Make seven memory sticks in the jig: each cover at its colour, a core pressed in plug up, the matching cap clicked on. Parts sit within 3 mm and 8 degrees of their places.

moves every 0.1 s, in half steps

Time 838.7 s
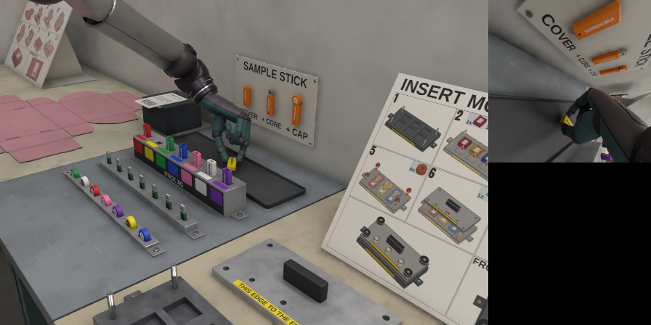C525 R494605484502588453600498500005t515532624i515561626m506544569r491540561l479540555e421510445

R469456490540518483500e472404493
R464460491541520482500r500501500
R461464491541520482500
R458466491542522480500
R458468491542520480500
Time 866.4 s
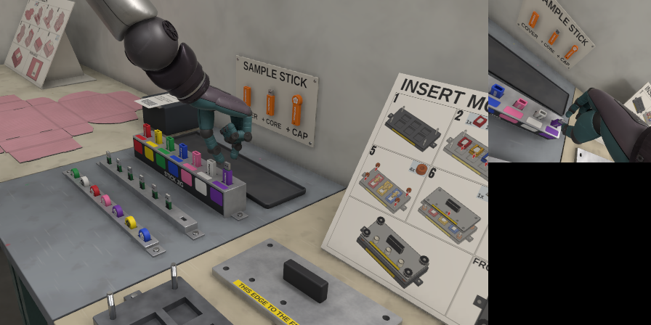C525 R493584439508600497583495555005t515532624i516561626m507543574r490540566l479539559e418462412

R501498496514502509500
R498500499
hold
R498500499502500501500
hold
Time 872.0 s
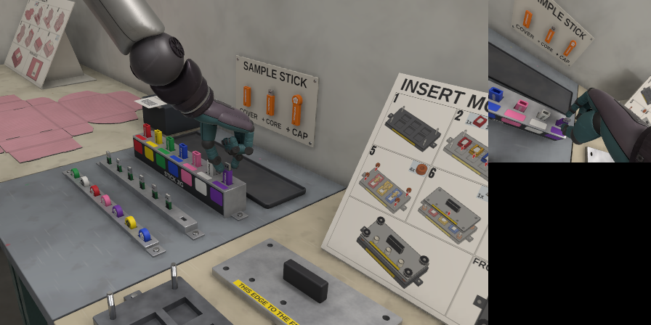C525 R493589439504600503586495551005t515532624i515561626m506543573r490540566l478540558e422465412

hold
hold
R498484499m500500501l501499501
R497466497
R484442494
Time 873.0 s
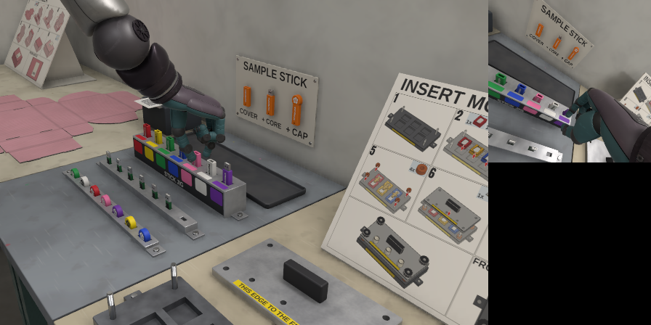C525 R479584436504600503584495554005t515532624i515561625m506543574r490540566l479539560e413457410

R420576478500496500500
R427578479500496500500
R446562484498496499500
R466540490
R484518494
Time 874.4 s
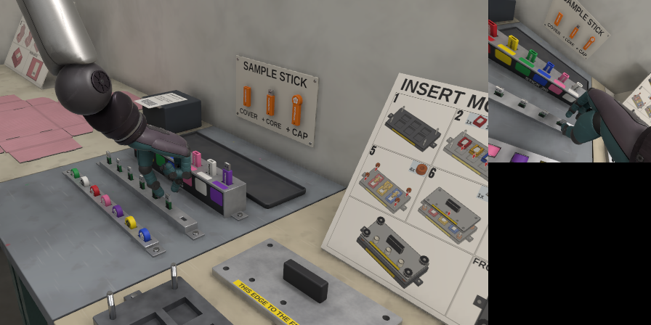C525 R467599433504600503583495556004t515533624i516560626m506543574r490540566l479539560e413468426

R498518499t500504500i501495500e508518512
R498510499t500504500i500495500e506512508
Rt500504500i500495500e503506505
Rt500504500i500495499
Rt500501499
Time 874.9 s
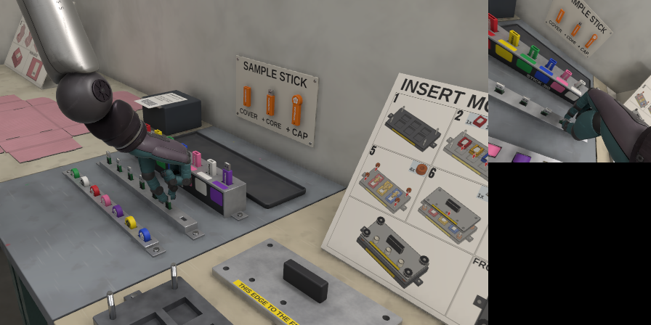C525 R467601433504600503583495556000t515538625i516554626m506543574r490540566l479539560e414470428

Rt501506498i502492497m500500497r500500498l500500498
Rt501507497i501493497r500500497
R501488498t501508498i501493498m500500497l501500497
R500470497m500500497r500500497
R509442505m500500497r500500497l501500497
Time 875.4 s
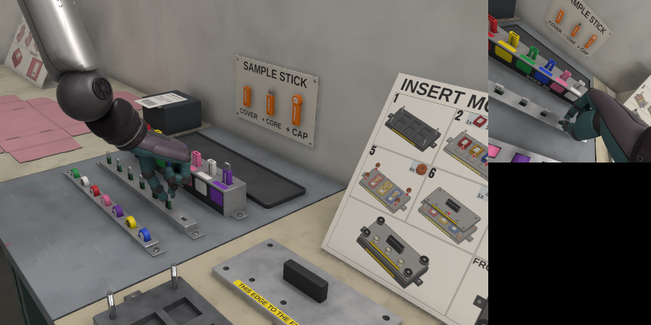C525 R467600433504600503583495556000t515538624i516553626m506543571r490540563l479539557e414469427

R523418519m500500497
R545406537m500500497r500500497l500500498
R563406549502502501500
R575424560m500500497r499501498l500501498
R583452563
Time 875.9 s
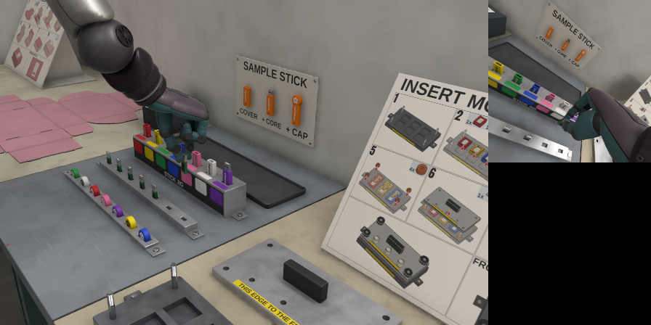C525 R476583441503600503583495556000t515538624i516553626m506543566r490540559l479539554e410457413

R572478554501502498500
R546500535m500501499r500501499l500501499
R520506517
R505506504
hold
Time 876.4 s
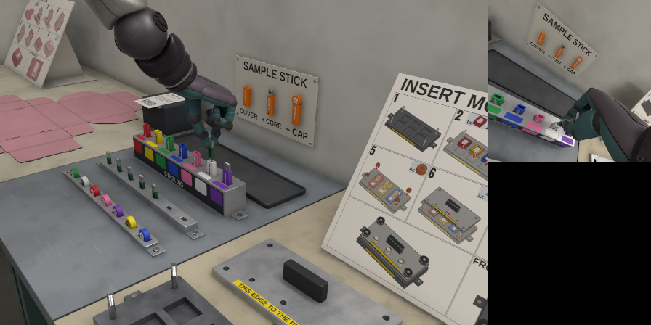C525 R486582448504600503584495555000t515538624i516553626m506544564r490541558l479541552e415459411

hold
hold
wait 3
R498502499
R498504499503500500500
R498506499
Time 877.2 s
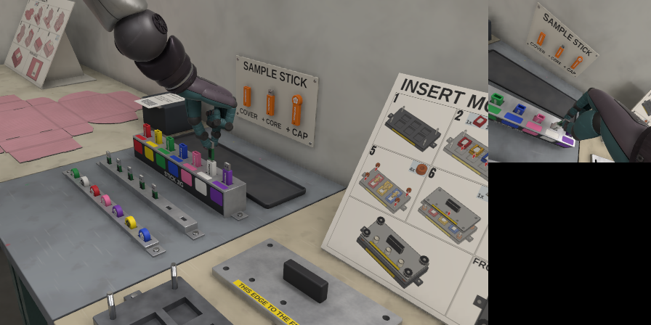C525 R486582448504600504583494555000t515538624i516553626m506544564r490541558l479541552e415460411

R500508497e497508516
R500508497e499510517
R498508499e499508514
hold
hold
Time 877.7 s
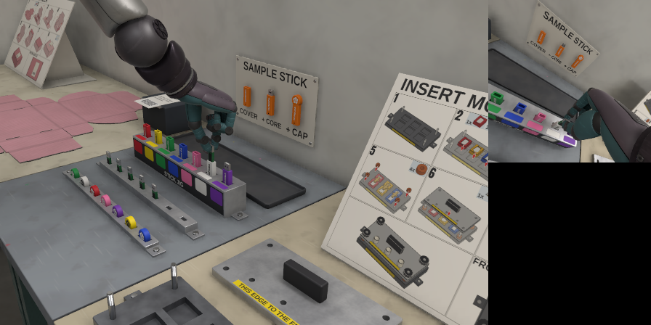C525 R486584448504600505584494555000t515538624i516553626m506544564r490541558l479541552e415461414

hold
R498510499500504500500t502510496i502490496r500501500
R498520499500508500500t503520492i504481491m500500501l500500501
R498530499500508500500t505529486i506472485
R500532497t504530485i506471484m500500499r500501499l500501499
R500530497
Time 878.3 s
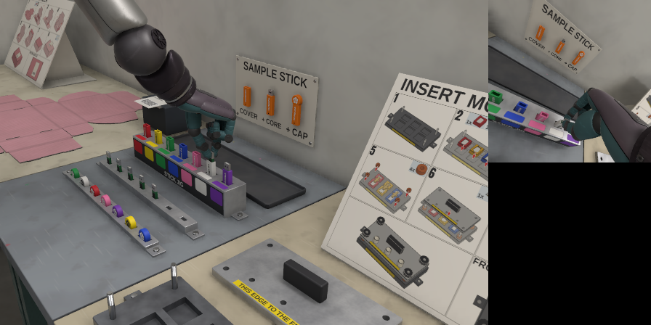C525 R486588448504600504585494552000t515539624i517552625m506544565r490543558l478541553e415464419

R498526496t505529486
R497520495r499500499
R497516495
R498500496t504528487i506471484m500501499
R498482496
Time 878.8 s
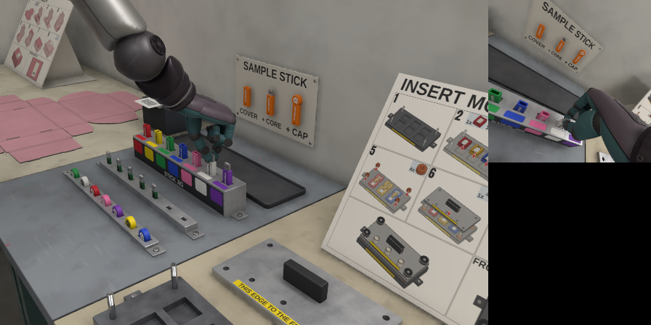C525 R486589448505600505585493551000t515540623i517552625m506545563r489543556l478542551e415465421

R500480497
hold
hold
hold
hold
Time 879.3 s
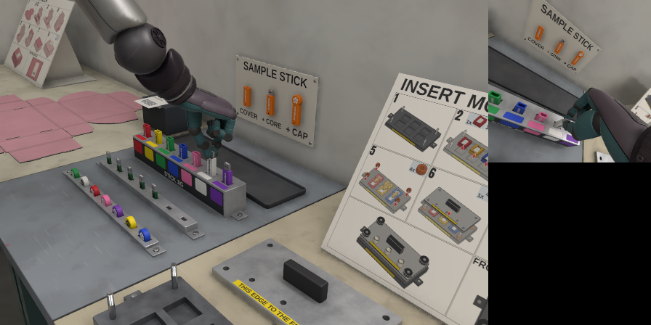C525 R486587448504600504586494551000t514539624i517552625m506546563r489543556l478542551e415463418

R498506499
R498514499t503522490i504477489
R498516499t501508497i501492497
Rt500499500i500501500
R498504499t500497500i499503500
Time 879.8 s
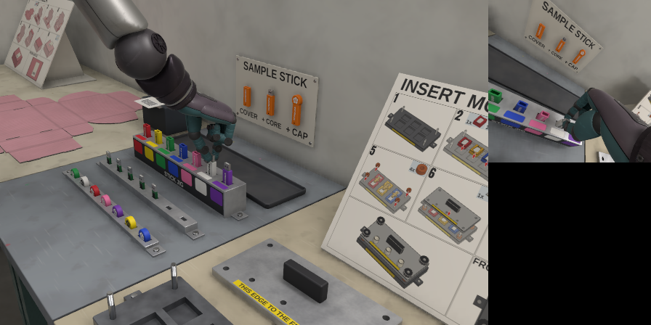C525 R486589448504600504586494551000t514538624i516554626m506546563r489543556l478542551e415465420

Rt500495500i499505500
Rt501494500i499508499m500498504r500500502l501498502
Ri499507500m500499504r500498506l500499502
R500498497t501499500i500504500m500500505r500499505l501498505
Rm500500503r500499502l500500504
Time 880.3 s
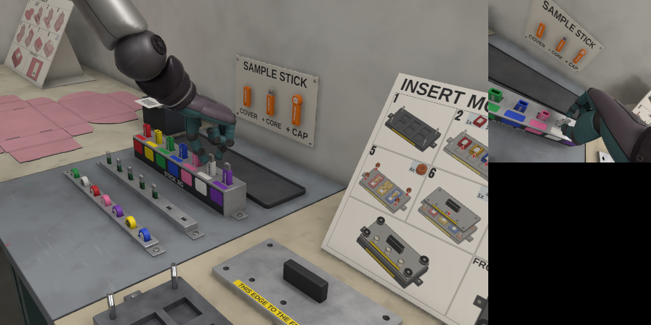C525 R486589448504600504586494551006t515532624i516561625m506545568r490541561l478540555e415465420

R500490497m500498505r500500502l500499502
R498476499t500500501m500498505l500500502
R490454497m500500505r500500502
R475432492500498500500m500500502r500500502
R453444487498496499500m500501501r500500502l501500502
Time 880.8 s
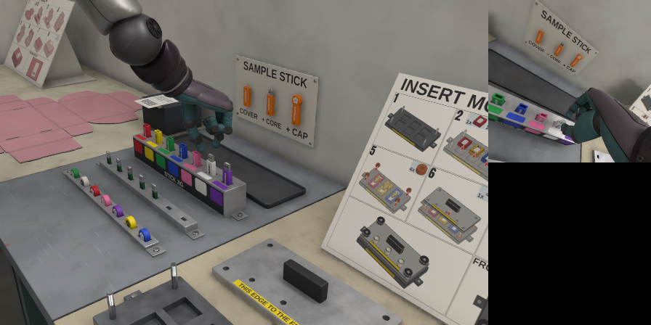C525 R484582448504600505585494552005t515532625i516561625m506543574r490541564l478540558e413460416

R429480483
R414526481499494502500r500500501
R413558480499496502500r500499501
R417574478499496502500
R421580479498496499500e480556590
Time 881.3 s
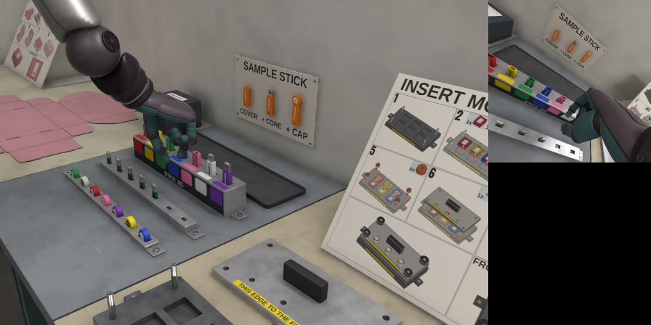C525 R467589444504600504584495555005t515532625i516561625m506543574r490540566l479540559e404460423

R434570482498496499500e488554578
R456550487e492542553
R476526491e498524527
R491512495
hold
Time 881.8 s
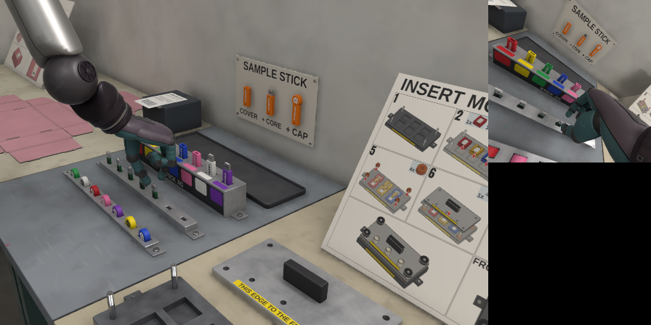C525 R460597442504600503583495556005t515532625i516561625m506543574r490540566l479540559e403467434

R498500499
hold
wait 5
R500510497
R500520497500498500500t500506499i500496500
R498524499
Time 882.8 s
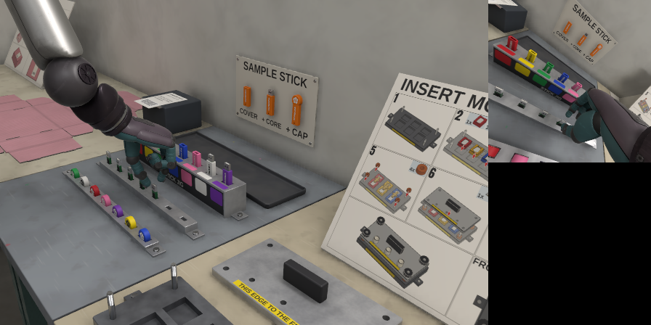C525 R459599442504600503583495556004t515533625i516561625m506543574r490540566l479540559e403469434

R498518499i500496500
Rt500503500i500495500
Rt500503500
R500500497i501495500
Rt500501499i500497499
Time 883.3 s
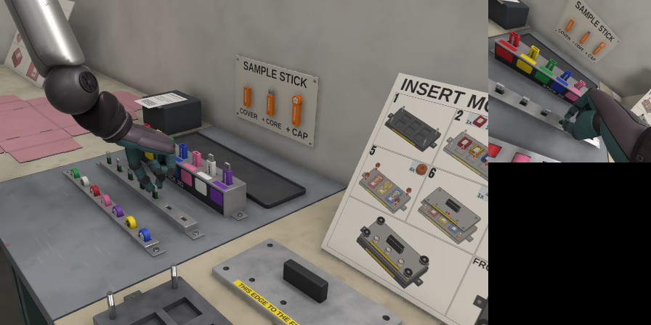C525 R459601442504600503582495556000t515539624i516555626m506543574r490540566l479540559e404471436

Rt500505498i501493497m500500498r500500498l500500498
Rt501506498m500500497r500500497
R500490497t501508498i501494498m500500497l501500497
R498470499m500500497r500500497
R504440501m500500497r500500497l501501498
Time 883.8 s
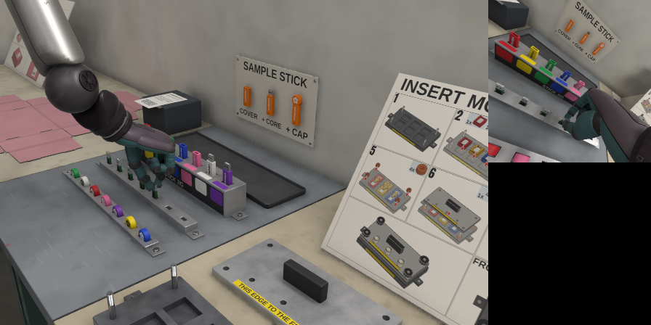C525 R459600442504600503582495557000t515539624i516555626m506544570r490540563l479540556e404469435

R512410507500502500500i501493497m500500497l500500498
R529400521t500506498m500500497r500500497l500500498
R551406539
R572434557t501506498i501493498m500500497r500501498l500501498
R589464568500502500500
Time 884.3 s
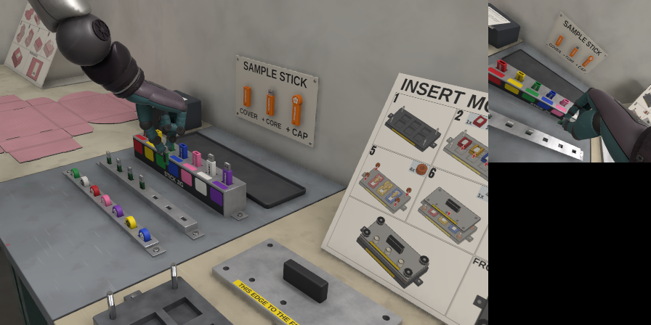C525 R466583448504600503583495556000t515539624i516555625m506544566r490540559l479540554e400456421

R581488565
R557498544m500501499r500501499
R531500523
hold
R502500501501500498500
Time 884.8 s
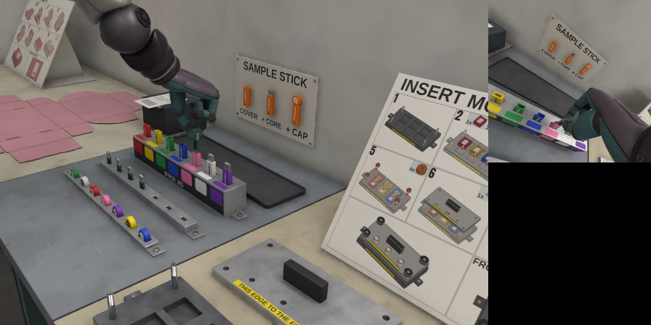C525 R478581457504600503583495555000t515539624i516554625m506545564r490541558l478541553e408459418

hold
hold
hold
hold
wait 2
R500502497502500501500
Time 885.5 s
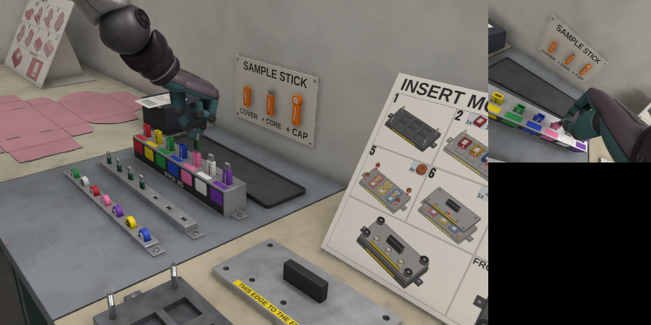C525 R478582457504600503583495555000t515539624i516554625m506545564r490542558l478541553e408459419

R500504497
R500506497
R500506497
R500508497
R498508499e499508514
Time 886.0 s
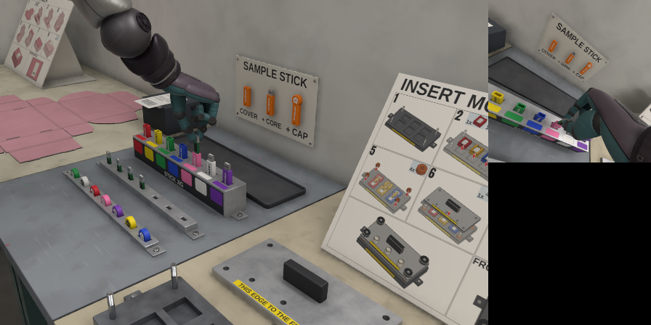C525 R478583457504600504583495555000t515539624i516554625m506545564r490542558l478541553e409460419

R498506499e498508512
Re498504509
hold
hold
hold
R498510499500504500500t501509497i501491497m500500501r500501500
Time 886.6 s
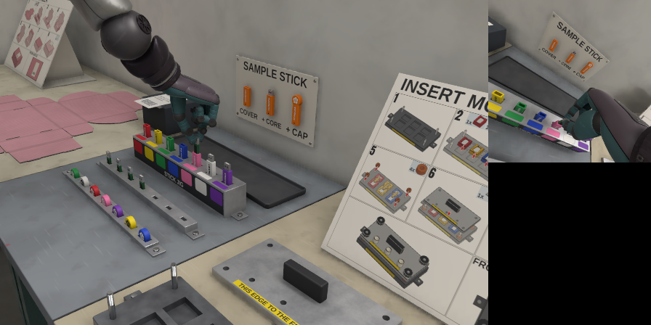C525 R478584457504600504583495555000t515539624i516554625m506545564r490542558l478541553e408461421

R500520497500508500500t502519492i503482492
R498528499500508500500t504528486i506472485
R500530497t504529486i506471485m500500499r500501499l500501499
R498530496t504528486m500500498
R498528496r500501498
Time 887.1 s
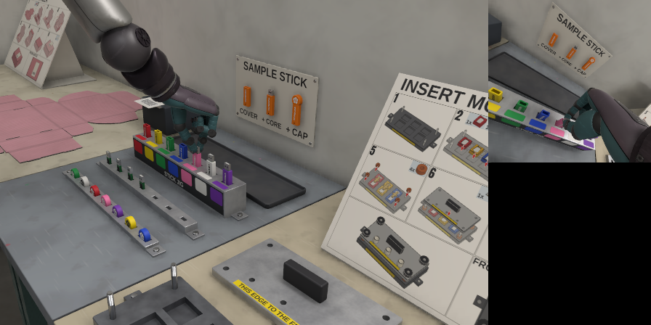C525 R478589457504600504585494552000t515541623i516554625m507545564r490543557l478542552e408465427

R497522495l500500499
R497516495
R498500496
R498484496
R499480494
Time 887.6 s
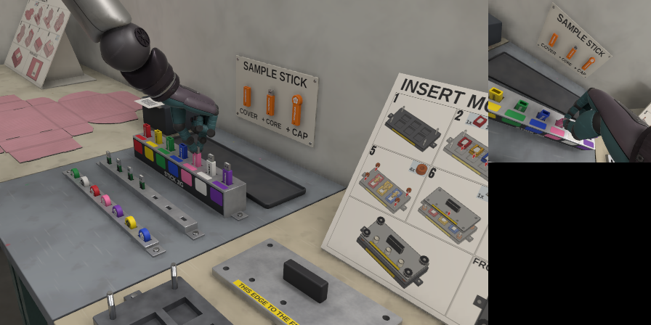C525 R478588457504600503585495552000t515541623i516554625m507545563r490543556l478542551e407465427

hold
R498488496
hold
hold
hold
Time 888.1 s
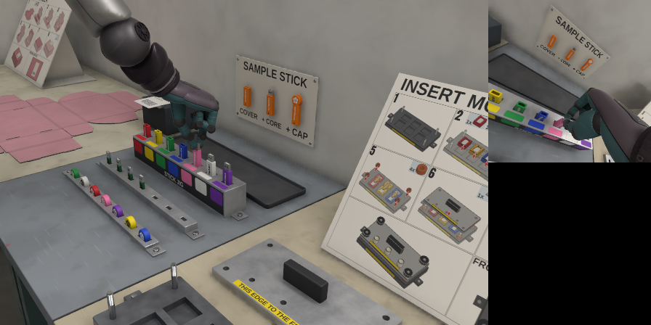C525 R478587457504600503585495552000t515541623i516554625m507545563r490543556l478542551e407463425

hold
R498508499
R498514499t503521491i504477489
R498516499t501507497i501492497
R500512497t500499500i500501500
Rt500497500i499503500
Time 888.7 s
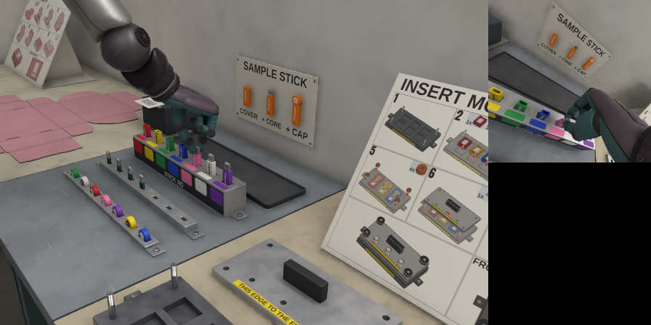C525 R478589457504600503585495552000t514539623i516555626m507545563r490543556l478542551e408464427

Rt500496500i499505500
Rt500494500i499506499m500500502r500498504l501498504
Ri499505500m500499507r500499503l500499503
Rt501497501i500503500m500500505r500498507l501498506
R498498499m500500503r500499504l500500503
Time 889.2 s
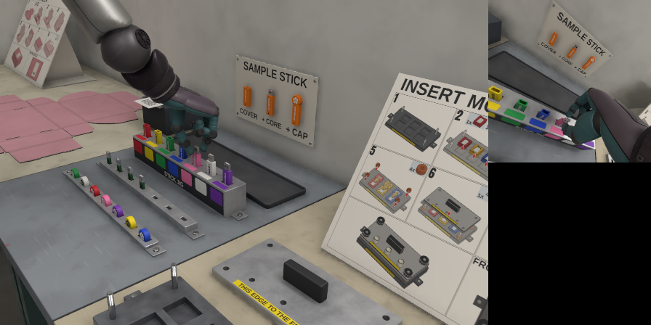C525 R478589457504600503585495552005t515533624i516562625m507544569r490541561l478540556e408465427

R498490499m500499504r500500504l500500503
R498476499r500500502l500500502
R491454495m500499504r500500502l501499503
R475432492500498500500
R453444487500496500500m500501502r500500502
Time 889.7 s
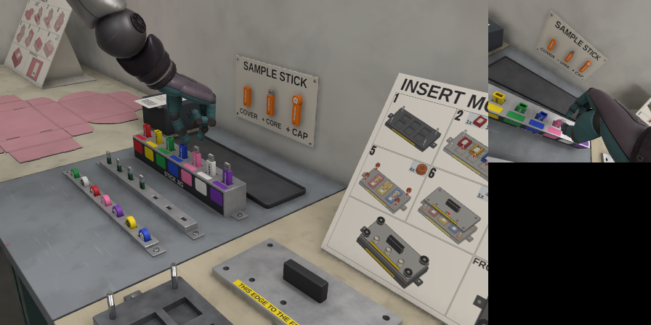C525 R476582457504600503585495552005t515533624i516562625m507543573r490541565l479539560e406460423

R430482484500496500500r500499501
R414528481500496500500
R413558480500496500500e445532579
R417572478500496500500
R421580479498496499500
